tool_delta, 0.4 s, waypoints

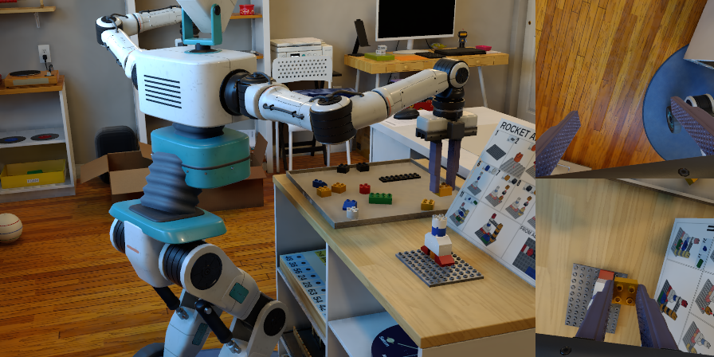R 388 485 1375, 0 100 1, 95 0 32, 31. L -281 401 2291, 0 100 0, 67 0 -74, 128. Base. Camera 640, -1 32 95, 100 3 0

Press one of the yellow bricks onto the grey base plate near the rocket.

R389466514500499501469 L500500500500500500500 B500500500
